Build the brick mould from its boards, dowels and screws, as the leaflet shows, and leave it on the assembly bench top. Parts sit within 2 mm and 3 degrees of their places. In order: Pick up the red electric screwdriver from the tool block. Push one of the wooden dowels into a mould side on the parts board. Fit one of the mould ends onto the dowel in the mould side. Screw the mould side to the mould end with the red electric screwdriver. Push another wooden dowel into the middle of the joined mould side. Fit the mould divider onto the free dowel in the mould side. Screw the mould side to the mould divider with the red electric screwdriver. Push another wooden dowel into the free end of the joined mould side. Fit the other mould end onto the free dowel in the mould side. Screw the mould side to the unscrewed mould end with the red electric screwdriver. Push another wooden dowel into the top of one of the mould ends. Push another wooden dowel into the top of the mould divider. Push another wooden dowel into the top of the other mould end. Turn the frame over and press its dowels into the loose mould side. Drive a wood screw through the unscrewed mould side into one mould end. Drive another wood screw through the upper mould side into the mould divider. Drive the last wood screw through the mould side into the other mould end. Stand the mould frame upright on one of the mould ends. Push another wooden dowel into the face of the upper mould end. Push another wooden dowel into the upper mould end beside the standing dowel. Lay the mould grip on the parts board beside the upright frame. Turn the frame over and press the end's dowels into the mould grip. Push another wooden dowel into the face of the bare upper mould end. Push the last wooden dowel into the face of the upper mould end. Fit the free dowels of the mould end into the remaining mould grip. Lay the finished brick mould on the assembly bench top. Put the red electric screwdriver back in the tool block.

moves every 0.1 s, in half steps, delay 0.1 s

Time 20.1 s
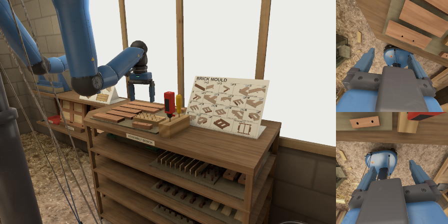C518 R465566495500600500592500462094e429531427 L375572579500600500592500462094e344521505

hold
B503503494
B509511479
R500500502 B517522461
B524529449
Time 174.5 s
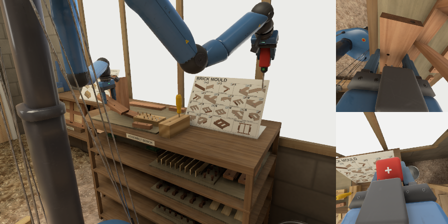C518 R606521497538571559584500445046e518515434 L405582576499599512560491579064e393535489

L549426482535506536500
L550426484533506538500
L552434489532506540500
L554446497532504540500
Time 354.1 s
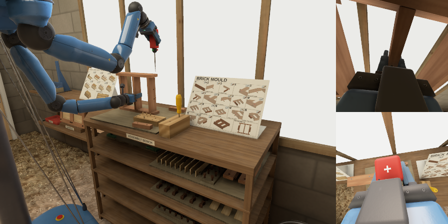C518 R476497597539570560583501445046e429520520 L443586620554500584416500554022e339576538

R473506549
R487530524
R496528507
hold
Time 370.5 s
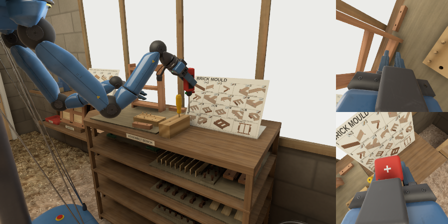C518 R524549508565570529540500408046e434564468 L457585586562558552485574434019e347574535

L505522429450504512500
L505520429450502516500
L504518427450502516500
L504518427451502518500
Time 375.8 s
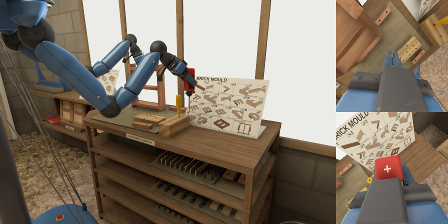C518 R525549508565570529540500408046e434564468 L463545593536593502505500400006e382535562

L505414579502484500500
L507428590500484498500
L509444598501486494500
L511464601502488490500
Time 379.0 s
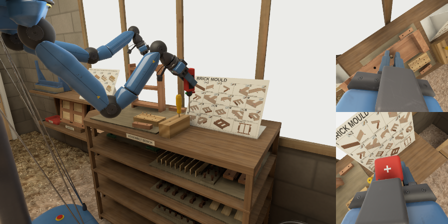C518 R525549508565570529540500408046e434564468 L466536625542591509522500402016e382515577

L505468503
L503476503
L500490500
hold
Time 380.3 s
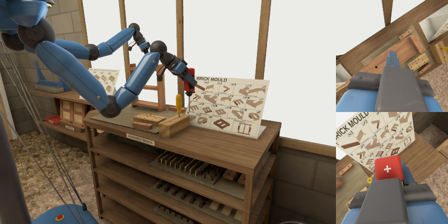C518 R525549508565570529540500408046e434564468 L467532626541591509522500402000e383511578

L500526500
R498498500 L500534500
L502540502
L502546502
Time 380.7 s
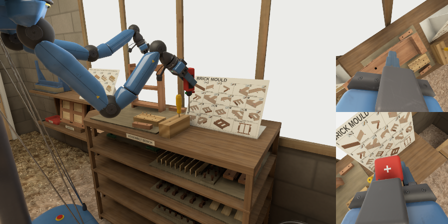C518 R524549507565570529540500408046e434564468 L467534626543590510522500402000e382513578

L502544502
L502544502
hold
hold
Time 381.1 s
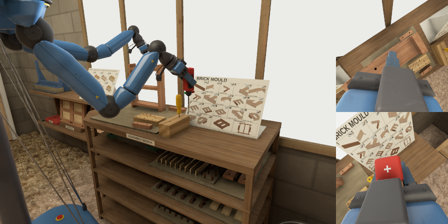C518 R524549507566570529540500408046e433564468 L467534626544589510522501402000e382514578

R503502503500514502500 L502516500
R502502498500530502500 L501490496497500505519
R501500496498542502500 L502474472500498500500
R496496489498546500500 L501464441503494495500
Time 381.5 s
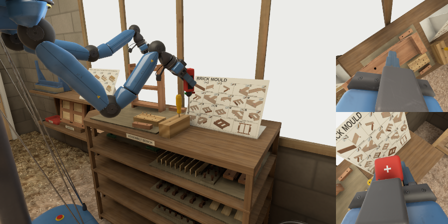C518 R525550507569571515521500402046e433564471 L467532624542590510522500403007e383514576

R491492486500542498500 L502474408504490491500
R493492486501534496500 L503490392505490487500
R496496491500520498500 L504528397505492489500
L503562411504492491500
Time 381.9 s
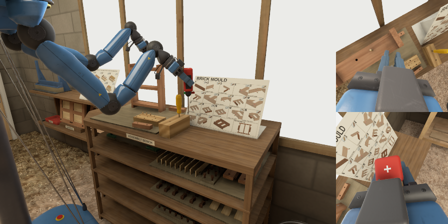C518 R523549504572570497496500400046e432563475 L468531603549586516529502404019e384530564

L501586429502494490500
L497596440502498492500
R498496502 L494600443501498494500
L494598443501498494500
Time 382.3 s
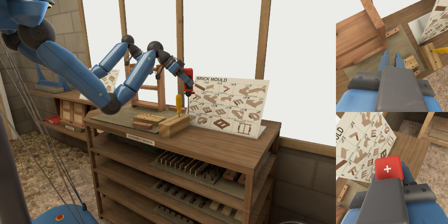C518 R524549505571570497496500400046e432563476 L468552589553583519532502405019e376549552

L496598444502498492500
L496600442502498492500
L496600444502498492500
L495598446502498492500
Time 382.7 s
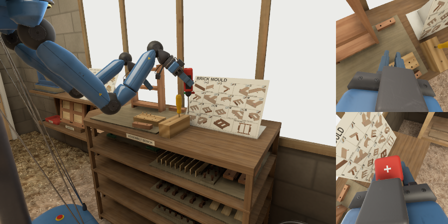C518 R524549505571570497496500400046e432562476 L468574576557579522534501406019e365562542

L495596446501498494500
L497592450501498494500
L497580467
L497564485
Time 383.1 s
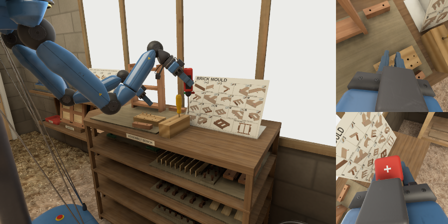C518 R524549504571570497496500400046e432563476 L467594566560577523535501407019e356569536

L499536496
hold
hold
L498498500
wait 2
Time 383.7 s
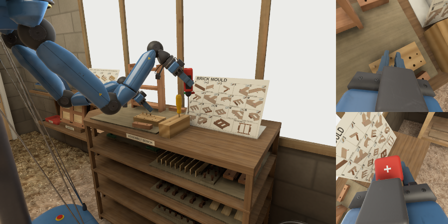C518 R524549505571570497496500400046e432563475 L467598566560577523535501406019e355570535

L498510498498500498500
L497522497
L497524497
L498518500
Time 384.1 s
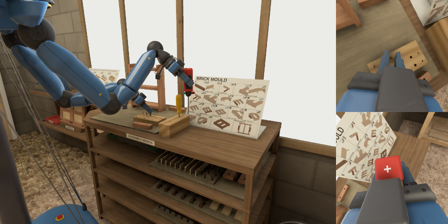C518 R524549505571570497496500400046e432563475 L467602565561576523535500406019e354570535

L500510500
hold
hold
L498498500500500500481
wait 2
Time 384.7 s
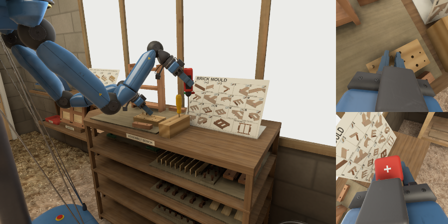C518 R524549505571570497496500400046e432563475 L467604565561576523535500406019e354570535

hold
hold
hold
hold
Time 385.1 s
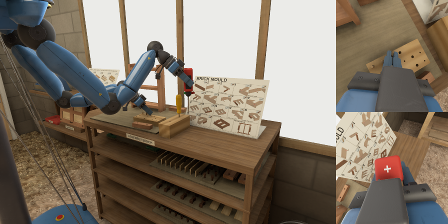C518 R524549505571570497496500400046e432563475 L467604565561576523535500406006e354570535

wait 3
L500482500
L500462500
L497448503
L493440513
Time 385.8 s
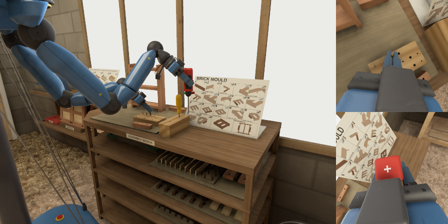C518 R524549505571570497496500400046e432563475 L467597566561576523535500406006e355570535

L489428532500498500500
L483418551500496500500
L480410563500496500500
L477408567500496500500
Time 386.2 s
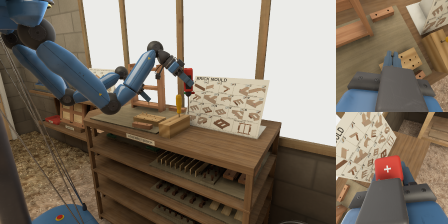C518 R524549505571570497496500400046e432563475 L463580575560576524537499407006e358567540

L477406567498496500500
L478406565498496500500
L478404565500496502500
L478406565500494500500
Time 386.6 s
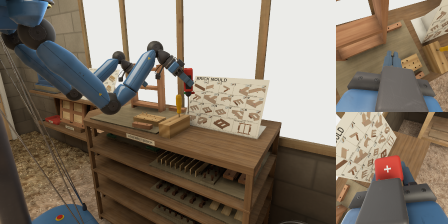C518 R524549505571570497496500400046e432563475 L458559590560576525540499408006e364561549

L480406565500494500500
L479406567500496500500
L478410571500496500500
L479418577
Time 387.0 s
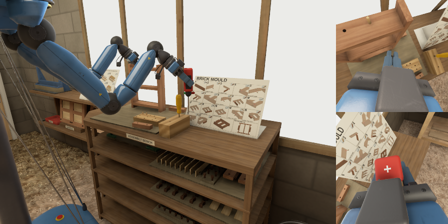C518 R524549505571570497496500400046e432563475 L454538605559576527543498410006e370550561

L485434589500496500500
L490452600
L494470601502498498500
L496488591
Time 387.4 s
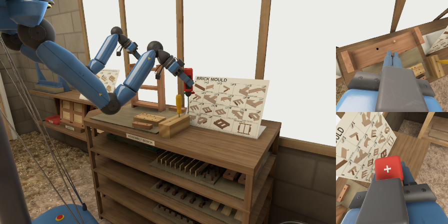C518 R524549505571570497496500400046e432563475 L452527626558576528545499411006e372538574

L497514559
L499534524
L499528506
L500508500
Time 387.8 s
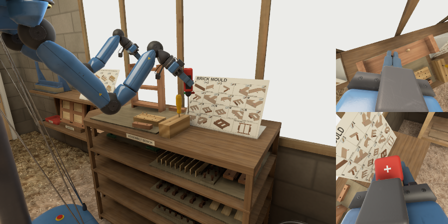C518 R524549505571570497496500400046e432563475 L451532634558576528545499411006e370538577

hold
hold
hold
L498502498
L500506498
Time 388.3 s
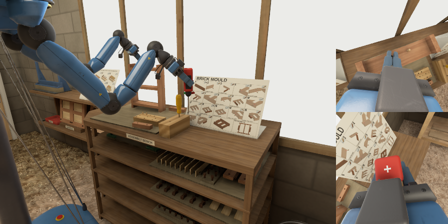C518 R524549505571570497496500400046e432563475 L451532634558576529545499411006e370538577

L500508498
L498510498
L498512500
L498510500
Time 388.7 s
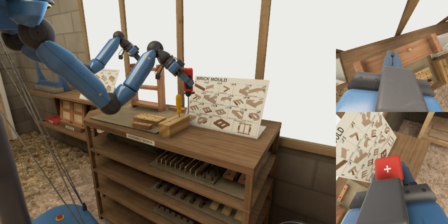C518 R524549505571570497496500400046e432563476 L452534634559576529545499411006e369539576

L498510500
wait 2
L498504500
L498502500498500502510
hold
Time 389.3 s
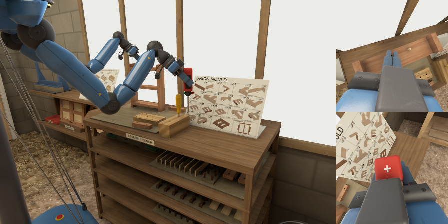C518 R524549504571570497496500400046e432563475 L452535634559575529545499411006e369539576

L498502500500500502500
hold
hold
hold
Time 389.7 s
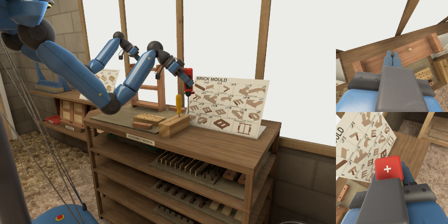C518 R524549504571570497496500400046e432563475 L452535634559576529545499411006e369539576

hold
hold
L498496498500500502500
L500494500496500507500
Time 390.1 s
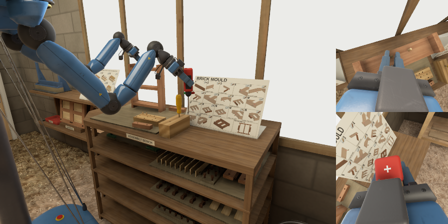C518 R524549505571570497496500400046e432563476 L451535634558576529545499411016e369539576

L503490503493500515500
L505488503489500522500
L503488503488500526500
L502486502489500522500
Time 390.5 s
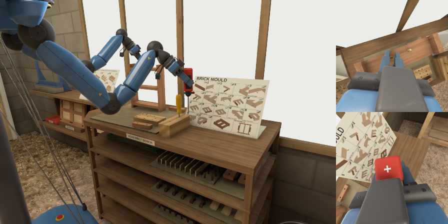C518 R524549505571570497496500400046e432563475 L453533635548585524545499411016e375527579

L502488502490500518500
L500492500
L498496500499500504500
L498500500
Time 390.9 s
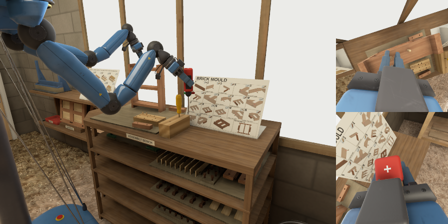C518 R524549505571570497496500400046e432563475 L453532635538591519545499411016e378519581

L500498500500500500484
hold
hold
hold
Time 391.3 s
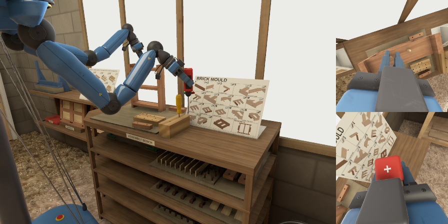C518 R524549505571570497496500400046e432563475 L453532635537591518545500411011e378519581

hold
hold
L498500500
L498510498
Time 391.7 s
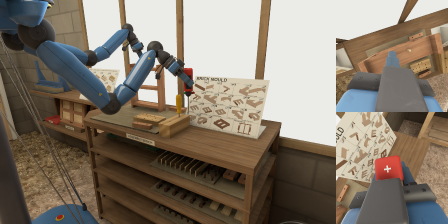C518 R524549505571570497496500400046e432563475 L453532635537591519545499411000e378519581

L498520498
L500524500
L500532502
L502540502
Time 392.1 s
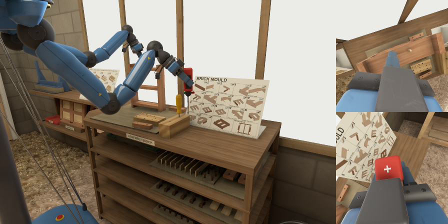C518 R523549504572570497496500400046e432562475 L453534635539590520545500411000e377521580

L502546502
L502542502
L502542502
hold
hold
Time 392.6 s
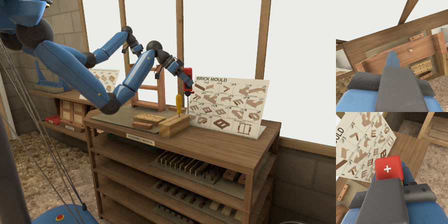C518 R523549504572570498496500400046e432563475 L453534635539590520545500411000e377522580

L502516502
L501492496495498505540
L505470479490486500540
L509452451480470496540
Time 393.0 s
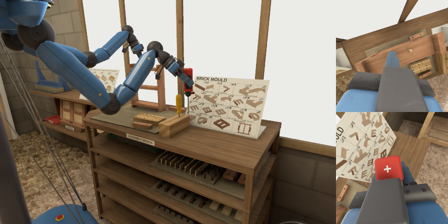C518 R524549505571570497496500400046e432563476 L454532634537591518549497413000e378520580

L510464418471454494540
L512486400465444492535
L510526400465446492500
L505556409467450493500
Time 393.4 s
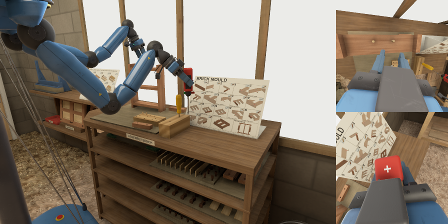C518 R524549504572570497496500400046e432563475 L456530614537592510577476441045e382524573

L504572415469452493500
L502572416468454495500
L501570412468454495500
L501568412470454498500
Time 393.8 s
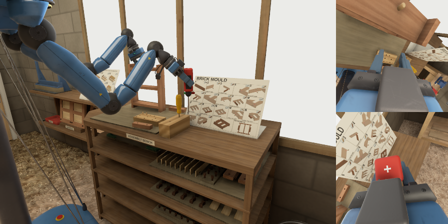C518 R524549505571570497496500400046e432562476 L457545595539592502590462479045e378539563

L501570412470454498500
L503572413468454497500
L502572415467456499500
L500570416467456501500
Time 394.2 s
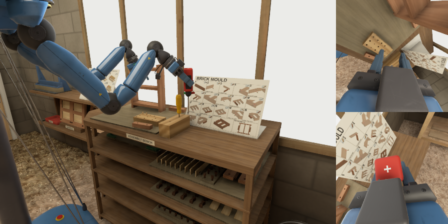C518 R524549504571570497496500400046e432563475 L458561576541591494590461520045e373552552

L500570414469454501500
L500570414469454503500
L501568412467456503500
L503568413467456503500
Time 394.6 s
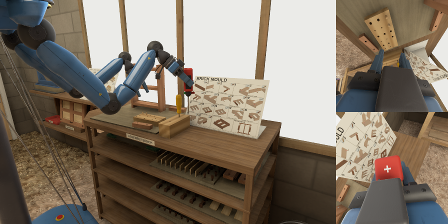C518 R524549505571570497496500400046e432563476 L459577557542590487577472557045e366561543

L502570415468456505500
L502570416468458507500
L501568422470460508500
L500566434474466507500
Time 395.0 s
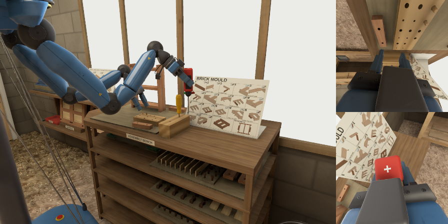C518 R524549505571570497496500400046e432563476 L459593538543588480555492583045e360567535

L499560459483480502500
L498554481492490500500
L499532496
hold
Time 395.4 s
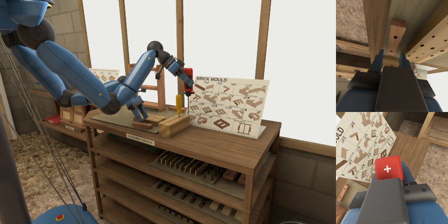C518 R524549505571570497496500400046e432563475 L459604533544587477546500589045e356569533

L498498500
hold
hold
hold
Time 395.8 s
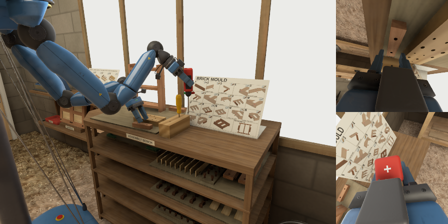C518 R524549505571570497496500400046e432563475 L459604532544587477546500589045e356569533

L498516500
L496532499
L496536499
L498530500
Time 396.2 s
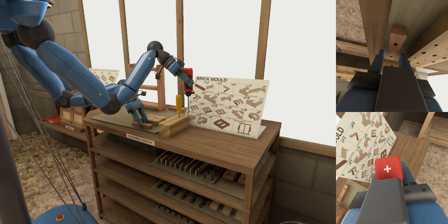C518 R524549505571570497496500400046e432563475 L459609532544587477546500589045e355570533

L498518500
hold
hold
L500498500500500500460
L500500500500500500460
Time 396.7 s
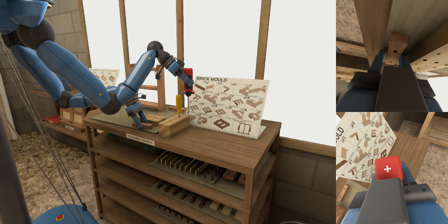C518 R524549505571570497496500400046e432563475 L459612532544587477546500589045e354570533

L500500500500500500460
L498498500500500500460
hold
hold
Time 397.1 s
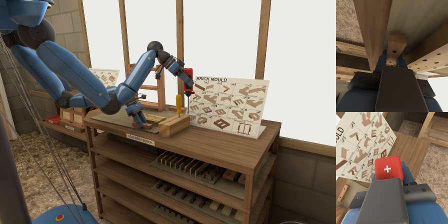C518 R524549505571570497496500400046e432563475 L459612532544587477546500589029e354570533

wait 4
L500472500
L500448500502504500500
L495442503511514498500
L488448508519528496500
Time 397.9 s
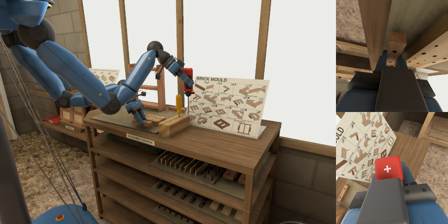C518 R524549505571570497496500400046e432563475 L459605533544587477548499588029e356569533

L482462517530546492500
L479476522539562490500
L476482524541568490500
L476482524542570493500
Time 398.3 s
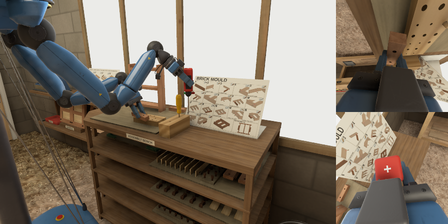C518 R524549505571570497496500400046e432563475 L455597536542589483576476560029e355570534

L476482524542570495500
L476480524542570497500
L476480524539572498500
L475482523539572498500
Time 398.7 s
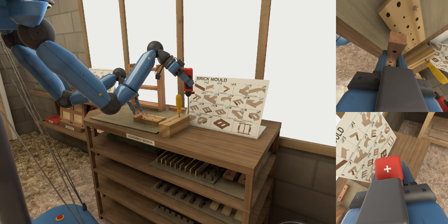C518 R524549505571570497496500400046e432563475 L450593542538592490593463503029e355570534

L476480524539572500500
L476482524538572502500
L476480524538574504500
L475482523536574504500
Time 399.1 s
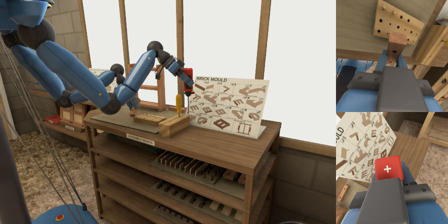C518 R524549505571570497496500400046e432563475 L445589547534594498578471445029e355570534

L478484524536574506500
L480488526535574508500
L483494529535574508500
L487502530535574508500
